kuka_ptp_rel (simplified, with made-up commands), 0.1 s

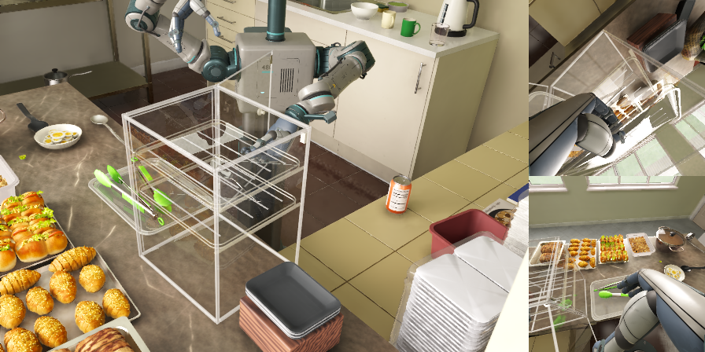R joints 169 55 63 99 41 156 -113, 421 -277 552, 47 33 -82, 3 -93 -36, 93, tips 15 -7 122, 21 101 120, 4 102 123, -12 102 120, -28 100 99. L joints 114 2 59 47 -5 -33 146, 747 -167 399, 54 -82 21, -10 19 98, 0, tips 16 -43 120, 21 -56 121, 5 -58 124, -13 -59 119, -28 -69 108. Torso joints 775. Camera 1716 -317 950, -83 15 -53, 15 99 4

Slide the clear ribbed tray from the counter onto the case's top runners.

R: PTP_REL {A1 -1.18, A2 1.85, A3 2.30, A4 1.23, A5 1.20, A6 -2.50, A7 -0.36}
R: GRIP(87.6)
R: SET_thumb({thumb_x 0.1, thumb_y 1.5, thumb_z 0.1})
R: SET_middle({middle_x 0.0, middle_y -2.5, middle_z 0.0})
R: SET_ring({ring_x 0.1, ring_y -1.7, ring_z 0.2})
R: SET_little({little_x 0.0, little_y -1.5, little_z 0.9})
L: PTP_REL {A1 -0.03, A2 -0.06, A3 -0.01, A4 -0.08, A5 0.01, A6 -0.03, A7 0.01}
L: SET_thumb({thumb_x 0.0, thumb_y 5.9, thumb_z 1.5})
L: SET_index({index_x -0.1, index_y -3.7, index_z 0.8})
L: SET_middle({middle_x 0.2, middle_y -2.1, middle_z 0.1})
L: SET_ring({ring_x 0.0, ring_y -2.2, ring_z 0.1})
L: SET_little({little_x -0.1, little_y -2.6, little_z 0.0})
